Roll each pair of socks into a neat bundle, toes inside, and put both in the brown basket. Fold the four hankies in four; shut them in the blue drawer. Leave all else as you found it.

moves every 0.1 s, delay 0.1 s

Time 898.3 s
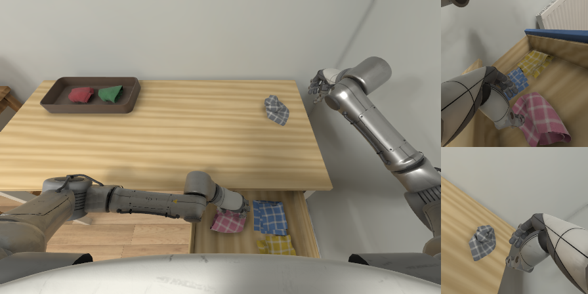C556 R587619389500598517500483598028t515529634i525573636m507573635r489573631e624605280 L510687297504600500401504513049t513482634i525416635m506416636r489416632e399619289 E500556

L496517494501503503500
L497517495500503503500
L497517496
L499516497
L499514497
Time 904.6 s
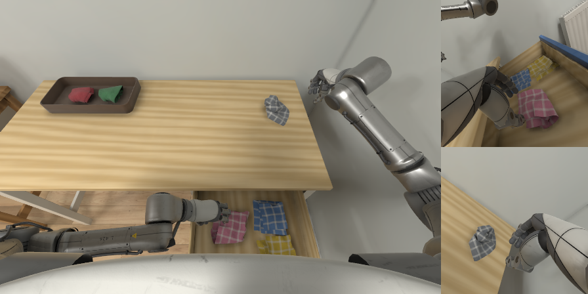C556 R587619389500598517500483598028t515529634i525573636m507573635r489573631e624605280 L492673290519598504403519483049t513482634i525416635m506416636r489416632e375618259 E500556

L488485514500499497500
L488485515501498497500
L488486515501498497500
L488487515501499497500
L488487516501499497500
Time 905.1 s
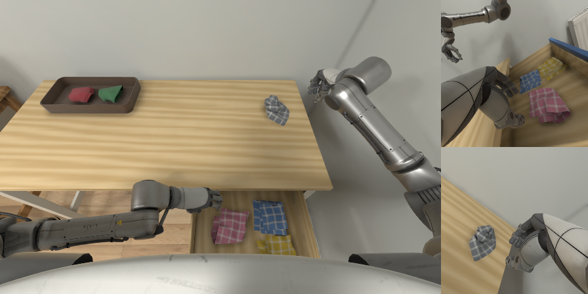C556 R587619389500598517500483598028t515529634i525573636m507573635r489573631e624605280 L486666298524597505405525481049t513482634i525416635m506416636r489416632e368609263 E500556

L491490513500499498500
L493493509500499498500
L496496504
hold
hold
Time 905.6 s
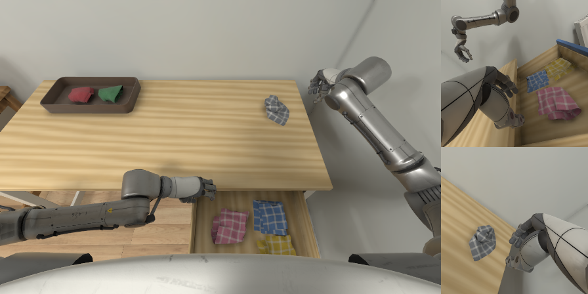C556 R587619389500598517500483598028t515529634i525573636m507573635r489573631e624605280 L483662304527596506406528480049t513482634i525416635m506416636r489416632e365604265 E500556

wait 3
L500500499
hold
L500500499
hold
hold
L503502497500501501500t500498500i500502500m500502500r500502500
L505506495500502502500t501494500i500505500m500506500r500506500
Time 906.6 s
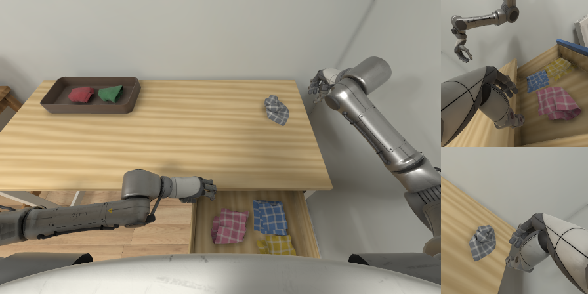C556 R587619389500598517500483598028t515529634i525573636m507573635r489573631e624605280 L483662303527596506406527480049t513482634i525416635m506416636r489416632e366605265 E500556

L508510494500504503500t501491500i500509500m500509500r500509500
L510513492500505504500t502489500i500510500m500510500r500511500
L511514492500505504500t502489500i500511500m500511500r500511500
L511514492499505503500t501496500i500505500m500506500r500506500
L511514492499505503500t501496500i500506500m500505500r500504500
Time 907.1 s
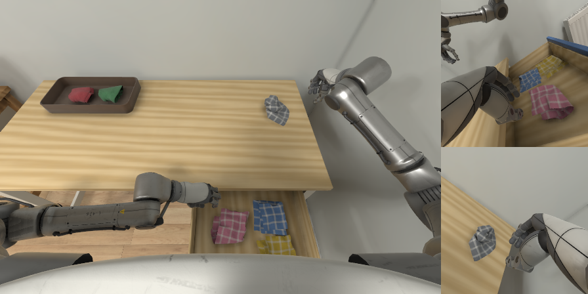C556 R587619389500598517500483598028t515529634i525573636m507573635r489573631e624605280 L488670300521598503403521488021t515468634i525430636m506431636r489431632e372609270 E500556

L510514492500505504500t500499499i500502499m500501499
L510514491500505504500t500494498i500504499m500503499
L510514492500505504500t500498500i500501500m500501500
L510515492499506504500t500498500i500502500m500501500
L510515493499506504500t500494498i499504499m500502499
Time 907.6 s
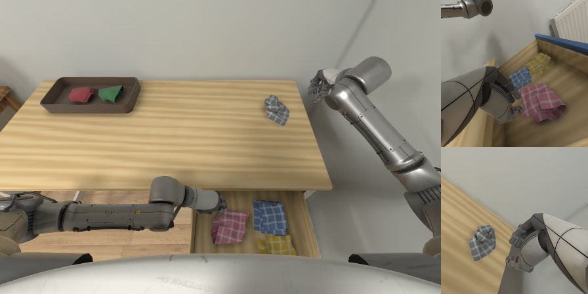C556 R587619389500598517500483598028t515529634i525573636m507573635r489573631e624605280 L494678295514599501401514498015t516465634i525434635m506433635r489433632e379614276 E500556

L510515493500505503500t500502500i500499500m501500500
L510515492500505503500t500502501i500498501m500499501
L511515492500505504500m500499501
L510514493500505504500
L510515492501505504500
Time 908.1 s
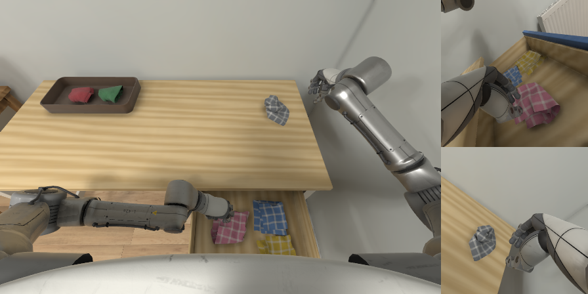C556 R587619389500598517500483598028t515529634i525573636m507573635r489573631e624605280 L499687292507600499401507508016t516465634i525433636m507433635r489433632e388618281 E500556

L510515492501505504500
L508516493500505504500
L506517495500505504500
L504518496501505502500
L502518497500504500500
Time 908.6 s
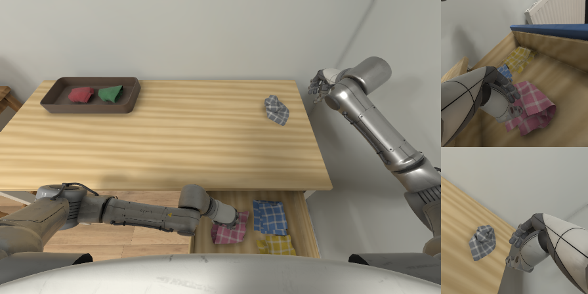C556 R587619389500598517500483598028t515529634i525573636m507573635r489573631e624605280 L503697289500600500402500518016t516465634i525433636m507433635r489433632e396621285 E500556

L500515498500503500500
L499510499
hold
L499501499
hold
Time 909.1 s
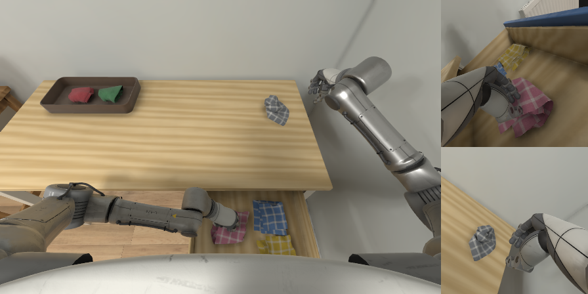C556 R587619389500598517500483598028t515529634i525573636m507573635r489573631e624605280 L503702289500600500402500520016t516465634i525433636m507433635r489433632e398622285 E500556

hold
L499500497500499500500
L499500496500498500500
L498501495500496500500
L497501493500495500500
L497501493500495500500
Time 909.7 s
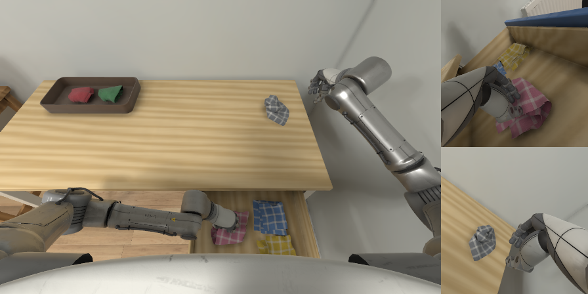C556 R587619389500598517500483598028t515529634i525573636m507573635r489573631e624605280 L503702287500600500401500515016t516465634i525433636m507433635r489433632e397624280 E500556

L497502492500495500500
L497502493500494499500
L498501493501494499500
L498501492501494500500
L498501492500494500500
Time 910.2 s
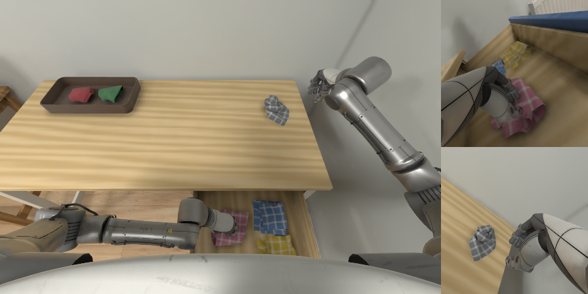C556 R587619389500598517500483598028t515529634i525573636m507573635r489573631e624605280 L502703283500600500400500504016t516465634i525433636m507433635r489433632e395628270 E500556

L498501492500495500500
L498501492500495500500
L499500492500494500500
L499500492501494500500
L499501492501495500500
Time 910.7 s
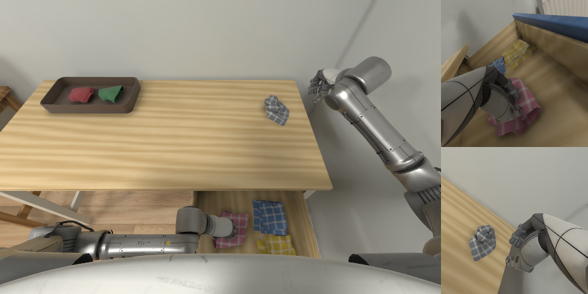C556 R587619389500598517500483598028t515529634i525573636m507573635r489573631e624605280 L501704279500600500400500494016t516465634i525433636m507433635r489433632e394631259 E500556

L499501492500495500500
L499500492500494500500
L499500492500494500500
L499500494501496500500
L499500496501497500500
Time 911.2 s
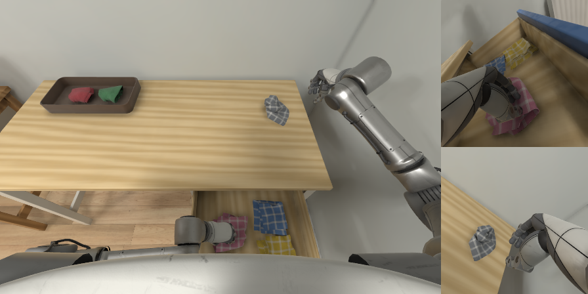C556 R587619389500598517500483598028t515529634i525573636m507573635r489573631e624605281 L501704276500600500401500484016t516465634i525433636m507433635r489433632e395634250 E500556

hold
hold
hold
L499495499
L499489498
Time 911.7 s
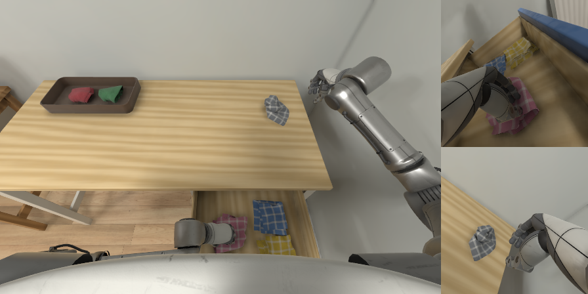C556 R587619389500598517500483598028t515529634i525573636m507573635r489573631e624605281 L501703275500600500402500483016t516465634i525433636m507433635r489433632e395634248 E500556

L499482498500500499500
L498478499
L495477502501500497500
L493477504501500495500
L492478506501500495500
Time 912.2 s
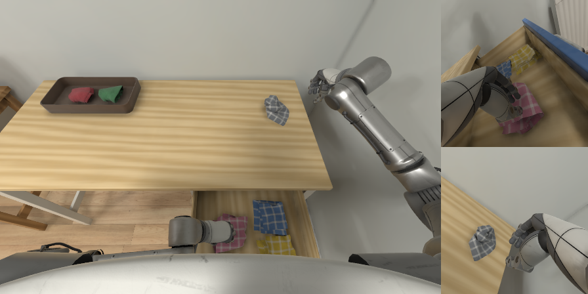C556 R587619389500598517500483598028t515529634i525573636m507573635r489573631e624605281 L500692276505600501402505483016t516465634i525433636m507433635r489433632e390631249 E500556

L491480508501500495500
L490481510501500495500
L489483510500500496500
L490486509500500497500
L493490507501500497500
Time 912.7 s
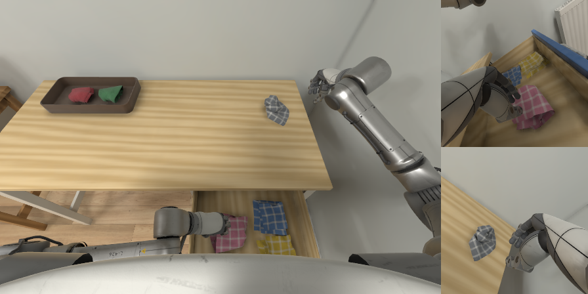C556 R587619389500598517500483598028t515529634i525573636m507573635r489573631e624605281 L495683281512599502402512483016t516465634i525433636m507433635r489433632e383626252 E500556

L496495503
L498499500
hold
hold
L503502500500501501500t500502500i500499500m500499500r500499500
L506505501499501502500t499505500i500495500m500495500r500495500
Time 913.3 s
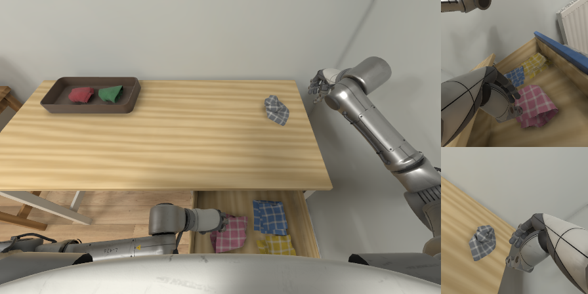C556 R587619389500598517500483598028t515529634i525573636m507573635r489573631e624605280 L494682282514599503402514483016t516465634i525433636m507433635r489433632e381624253 E500556

L508509502499502503500t499508500i500492500m500492500r500492500e510504516
L511511503500503503500t498510500i500490500m500489500r500490500
L512513503500503503500t498510500i500490500m500489500r500490500
L511513502499503503500
L510514502499503504500
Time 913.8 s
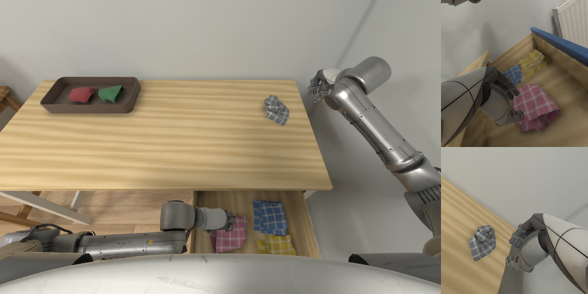C556 R587619389500598517500483598028t515529634i525573636m507573635r489573631e624605280 L499687284509600501401509487038t514476634i525422636m507422635r489422632e386626259 E500556

L510514502500503504500
L509514501500503503500t500501500
L508515501500503503500
L507516501500502502500
L506516500500502501500
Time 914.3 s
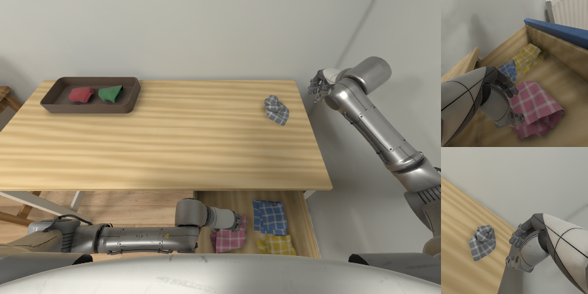C556 R587619389500598517500483598028t515529634i525573636m507573635r489573631e624605280 L505696285501600500400501493045t514480634i525419636m507418635r489418632e396630266 E500556

L505516500500502501500
L504516500500502501500
L503513500
L501509500
L500504499
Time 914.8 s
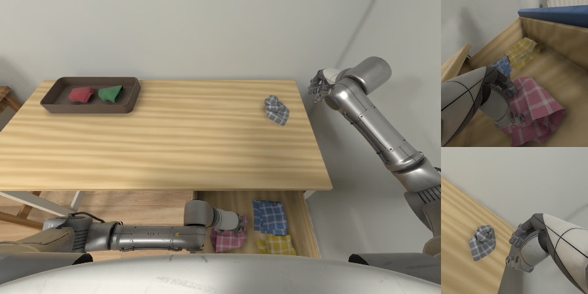C556 R587619389500598517500483598028t515529634i525573636m507573635r489573631e624605280 L507705286500600500400500496045t514480634i525419636m507418635r489418632e400632267 E500556

hold
hold
hold
L499500499
hold
Li501499499
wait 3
L500500499i500500501
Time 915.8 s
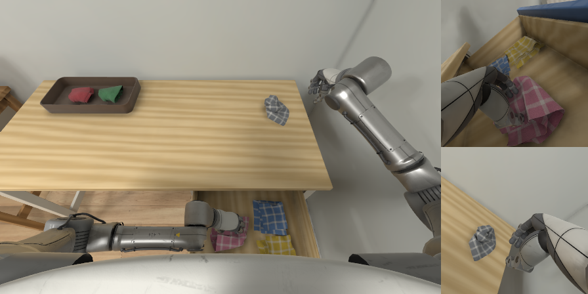C556 R587619389500598517500483598028t515529634i525573636m507573635r489573631e624605280 L507706286500600500400500496045t514480634i525418635m507418635r489418632e400632267 E500556

hold
hold
Li499500500
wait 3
L499500501
L499500502
L499500505
L499500507
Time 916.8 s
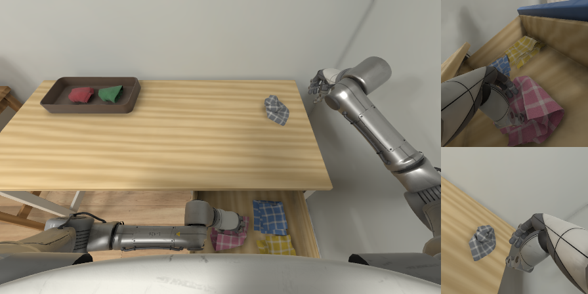C556 R587619389500598517500483598028t515529634i525573636m507573635r489573631e624605280 L507706287500600500400500496045t514480634i524418635m507418635r489418632e400632268 E500556

L499501508
L499501508500501500500
L499501509
L499501509i501500500
L499501508
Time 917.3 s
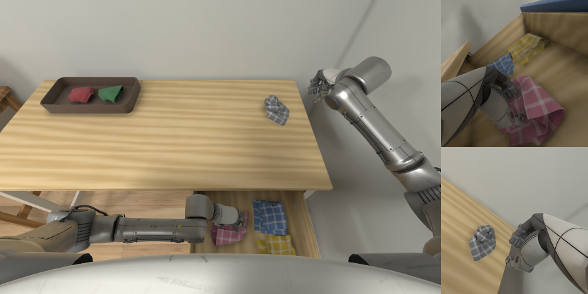C556 R587619389500598517500483598028t515529634i525573636m507573635r489573631e624605280 L507706292500600499400500497045t514480634i525419635m507418635r489418632e401630273 E500556

L499501508
L499501509
L499501509
L499501509i499500500m499500500
L499501509
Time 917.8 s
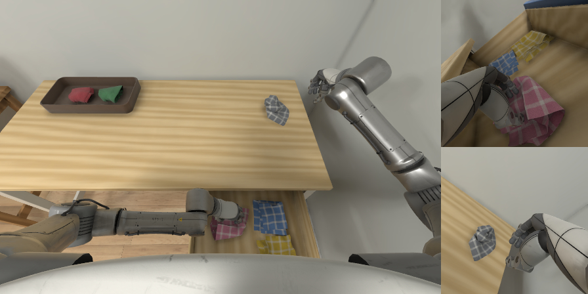C556 R587619389500598517500483598028t515529634i525573636m507573635r489573631e624605280 L507706297500600499400500497045t514480634i525419635m507418635r489418632e402629277 E500556

L499501508
L499501508i500499500
L499501508
L499501506
L499501504
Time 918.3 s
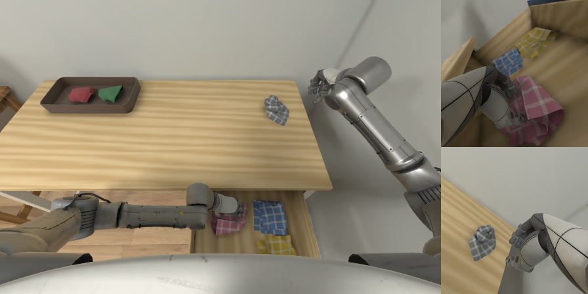C556 R587619389500598517500483598028t515529634i525573636m507573635r489573631e624605280 L507706301500600499400500497045t514480634i525418635m506419635r489418632e402627280 E500556

Li500500501m501499501
hold
Lt500501499
L499501499
L499497499m500499500
L499492498t500500501i499499500
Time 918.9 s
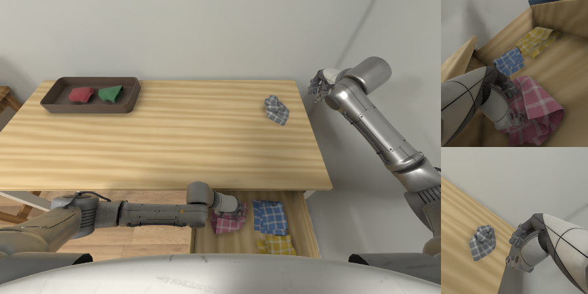C556 R587619389500598517500483598028t515529634i525573636m507573635r489573631e624605280 L507705301500600499400500497046t514481633i525418636m507418636r489418632e402627280 E500556

L499484498501500501500
L499476498m500501500
L497473498501499499500i501500500
L494472499501498496500
L491473499500498495500
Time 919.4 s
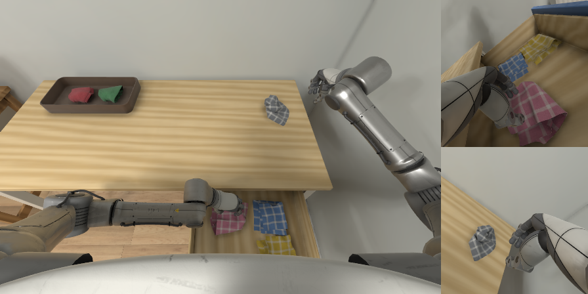C556 R587619389500598517500483598028t515529634i525573636m507573635r489573631e624605280 L506693301502600501400502495046t513480634i525418636m507419636r489418632e397624280 E500556

L488474499500498495500
L487475499500497495500
L485475499500497495500
L484476500501497495500
L484477500501497495500
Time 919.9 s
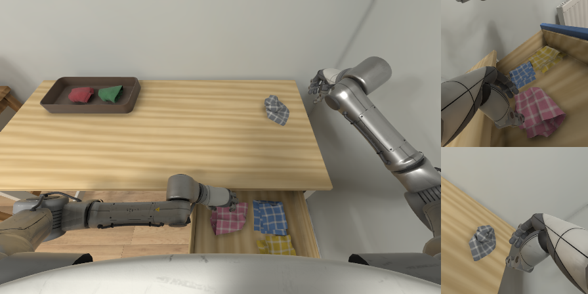C556 R587619389500598517500483598028t515529634i525573636m507573635r489573631e624605280 L499679301511599502401512490046t513480634i525418636m507419636r489418632e385619276 E500556

L483477501501495496500
L483477503501494496500
L482479505501494496500
L481480506500494496500
L481481507500493496500
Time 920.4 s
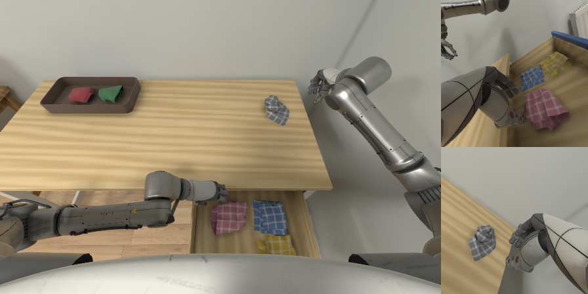C556 R587619389500598517500483598028t515529634i525573636m507573635r489573631e624605280 L490667304519598505404519480046t513480634i525418636m507419636r489418632e374613268 E500556

L481482509501493497500
L480484510501494497500
L480484511501494496500
L482486510501495497500
L486490507501496498500
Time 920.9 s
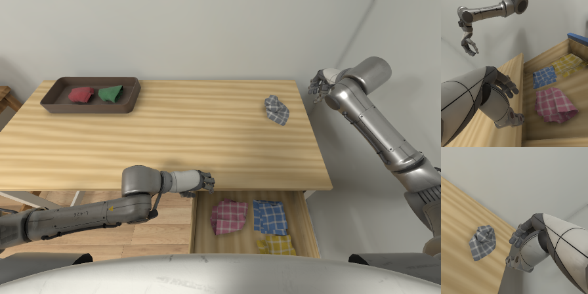C556 R587619389500598517500483598028t515529634i525573636m507573635r489573631e624605280 L481659309524597508408526470046t513480634i525418636m507419636r489418632e367607263 E500556

L491494504501497499500
hold
hold
hold
R498504501t500497500i500502500m500502500r500503500 L497497503498498499500t500502500i500498500m500498500r500498500
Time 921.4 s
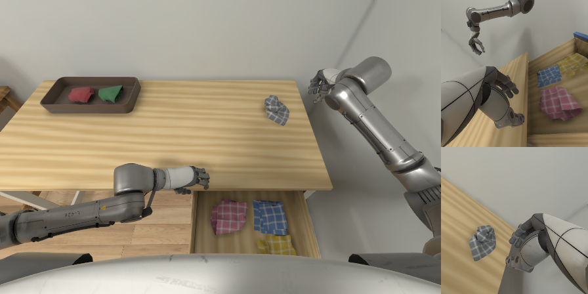C556 R587619389500598517500483598028t515529634i525573636m507573635r489573631e624605280 L478657311525596510410527467046t513480634i525418636m507419636r489418632e364604261 E500556

R495510503499499500500 L493493507496496498500
R493516506498498500500m500502500 L489489512493494497500
R492520507498498500500 L487487516491492496500
R491523508498498500500 L486486518491491496500
R491522508498498500500 L486486517490490496500
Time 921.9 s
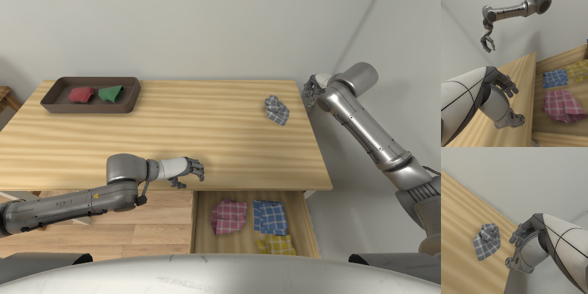C556 R584629392500599514497486599033t515526634i525575636m507575635r489576631e620608283 L472651318530595500416527452049t513482634i525416636m507417636r489416632e360597263 E500556

R492521507498497500500 L487486517490490496500
R493520508498497500500 L488487518490490495500
R493520507498498500500 L488489518490490495500
R493519507498498500500 L489490518490490496500
R493517507498498500500 L489490518490490495500
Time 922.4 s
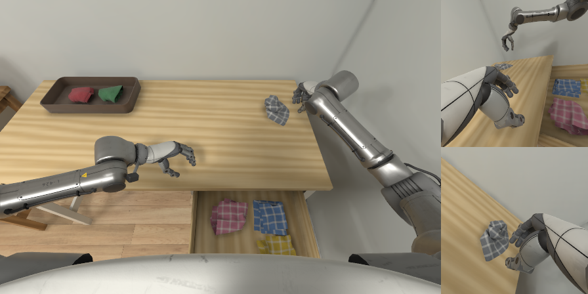C556 R580641397499600509492491599033t515526634i525575636m507575635r489576631e615610286 L466645328539591488429522433049t513482634i525416636m507417636r489416632e357589267 E500556

R493516506498498500500 L490491518491491493500
R494515506498498500500 L490492518492491492500
R494515506499498500500 L490492518492491492500
R494514506499497500500 L490493517491491492500
R495513506499497499500 L490494517491491492500
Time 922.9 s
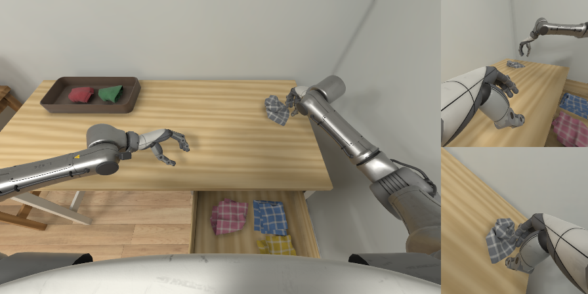C556 R576650401499600505487495599033t515526634i525575636m507575635r489576631e610611290 L461640338555582481445518418049t513482634i525416636m507417636r489416632e355583269 E500556

R496512506499498499500 L492494517492491492500
R496513505498498500500 L493495516492490493500
R496512504498498500500 L494495516492490493500
R497510503499498500500 L496495515492491492500
R498510501 L498495514493490491500
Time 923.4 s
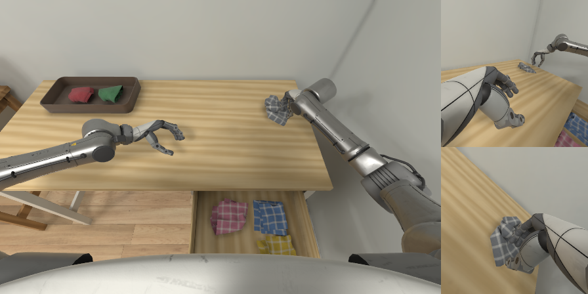C556 R574657404500600502483498599033t515526634i525575636m507575635r489576631e607611294 L458637347570569480463511408049t513482634i525416636m507417636r489416632e355581271 E500556

R499510501 L500496513494489491500
R499509500500500500500 L501497512495489491500
R499508500499500500500 L502497512497489491500
R500507500 L503497512497489491500
R500507500 L504498511496489491500
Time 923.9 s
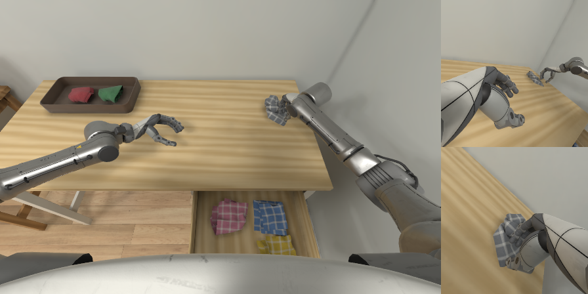C556 R573662404499600501483499599033t515526634i525575636m507575635r489576631e604612295 L459635355584554490484506401049t513482634i525416636m507417636r489416632e359593266 E500556

R500505499 L504498508497491493500
R500503499 L503499505498493495500
hold
L501499500500498499500
hold
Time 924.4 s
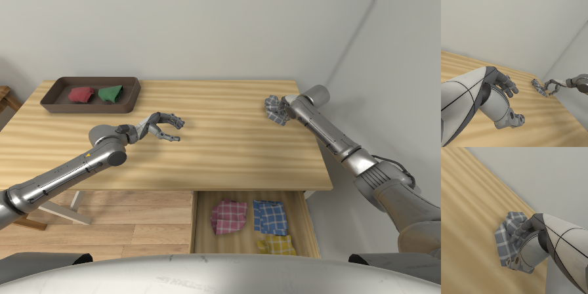C556 R573664405499600501483499599033t515526634i525575636m507575635r489576631e603612295 L460635359588547497495503400049t513482634i525416636m507417636r489416632e364603262 E500556

hold
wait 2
R501499499
R502499499 L501499498
hold
hold
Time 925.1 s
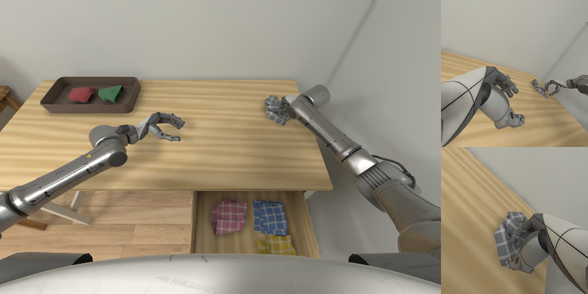C556 R574664405499600501483499599033t515526634i525575636m507575635r489576631e604612295 L460635358588547497495503400049t513482634i525416636m507417636r489416632e364604261 E500556

hold
R500501499
R500503499
R500506499
R500507499
R499508499
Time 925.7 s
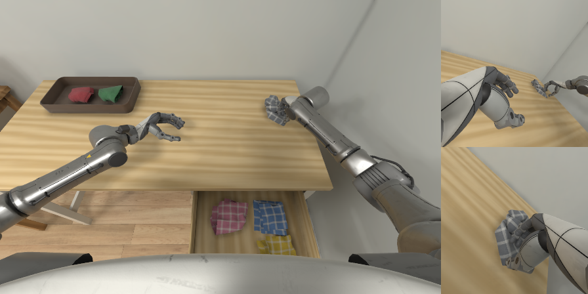C556 R574667405500600501483499599033t515526634i525575636m507575635r489576631e603613294 L460635358588547497495503400049t513482634i525416636m507417636r489416632e364604261 E500556

R500507499
R501506499
R500504499
R500502499501499499500
hold
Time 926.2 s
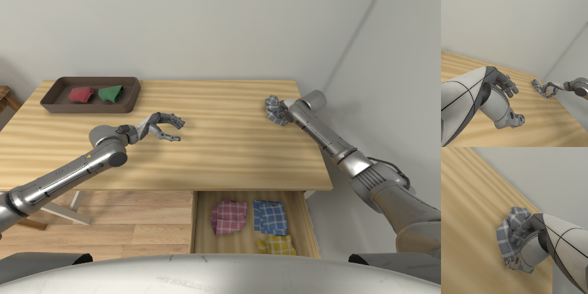C556 R573670405500600501482499598033t515526634i525575636m507575635r489576631e601614294 L460635358588547497495503400049t513482634i525416636m507417636r489416632e364604261 E500556

R501499499500500500500
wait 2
R500500499
hold
R500501499
R500501499
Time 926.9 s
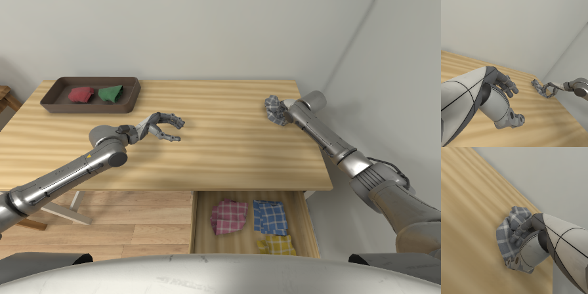C556 R573670405500600501482499598033t515526634i525575636m507575635r489576631e601614294 L460635358588547497495503400049t513482634i525416636m507417636r489416632e364604261 E500556

R500501499
hold
R500501499
hold
R500502498
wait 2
R500502499
hold
Ri499500500
Rt500502500i499498500m500498500r500499500
R500502498t501505500i500494500m500495500r500495500
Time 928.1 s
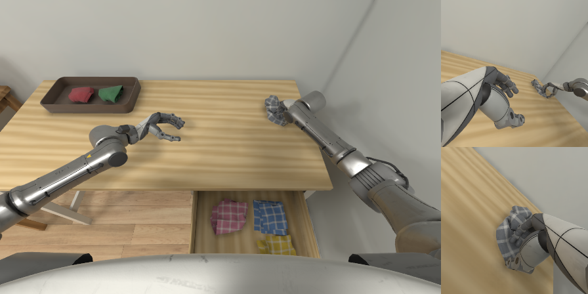C556 R574671405500600501482499598033t515526634i525575636m507575635r489576631e601614295 L460635359588547497495503400049t513482634i525416636m507417636r489416632e364604262 E500556

R500502497
R501501497i500494500m500495500r500495500
R501502497t501504500i500494500m500495500r500495500
R501502497t501504500i500494500m500495500r500495500
R501502497t501504500i500494500m500495500r500495500
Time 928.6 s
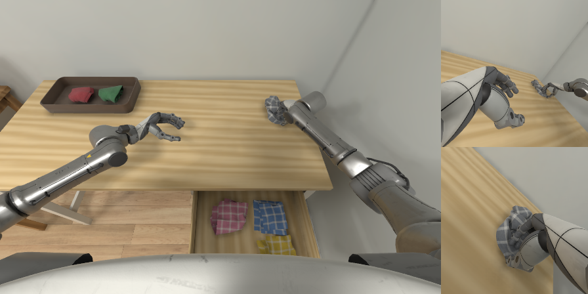C556 R574671404500600501482499598021t515530634i525566636m507567635r489568631e602614294 L460635359588547497495503400049t513482634i525416636m507417636r489416632e364604261 E500556

R501502497t501505500i500494500m500495500r500495500
R501502497t501505500i500494500m500495500r500495500
R501502497t501505500i500493500m500495500r500495500
R501502497t501505500i500493499m500495500r500495500
R501502496t501505500i500493499m500494500r500495500
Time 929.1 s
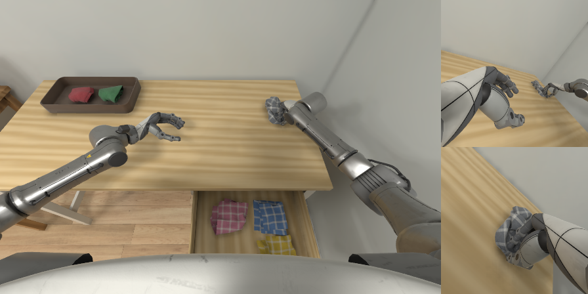C556 R574671404500600501482499598006t516537634i525557636m507560636r489560631e602615293 L460635359588547497495503400049t513482634i525416636m507417636r489416632e364604261 E500556

Rt501505500i500495499m500494500r500495500
Rt501505500m500494500r500495500
Rt501505500r500495500
Rt501507498i498495498m500497498
Rt502514496i497492497m499495498
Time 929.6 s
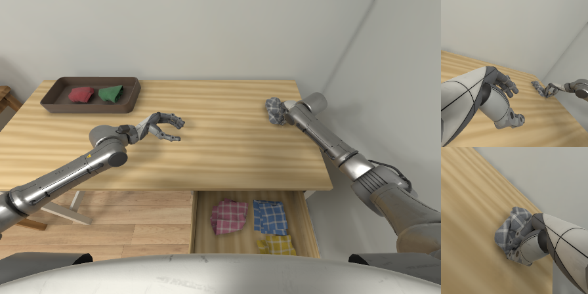C556 R574671403500600501482499598000t517539635i526554636m507554636r489553632e602615293 L460635359588547497495503400049t513482634i525416636m507417636r489416632e364604261 E500556

Rt502519494i497490496m499493497
Rt502518494
Rt502518494
Rt502518494
Rt502518494
Rt502517494
R501499499t502517494
R501498498t502517494
R500496498t502517494
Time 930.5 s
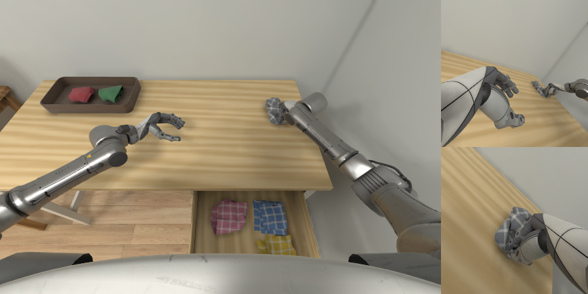C556 R574670403500600501482499598000t517541635i526553635m507554637r489552631e603615292 L460635358588547497495503400049t513482634i525416636m507417636r489416632e364604261 E500556

R500491498t502517494
R500487497t502517494
R500486497t502517494
R500486498501500501500t502517494
R500486498t502517494
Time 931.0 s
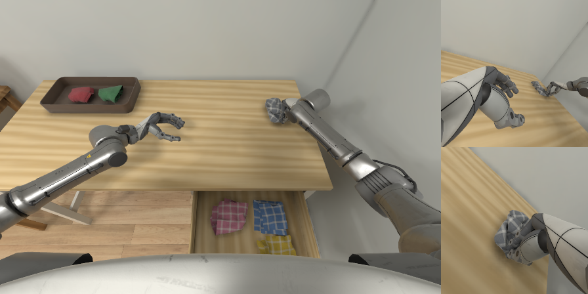C556 R574664402500600502482498598000t517541635i526553635m507554637r489552631e605614292 L460635358588547497495503400049t513482634i525416636m507417636r489416632e364604261 E500556

R499487497t502517494
R498487497t502517494
R498487498501500500500t502517494
R498489498t502517494
R498492498t502517494
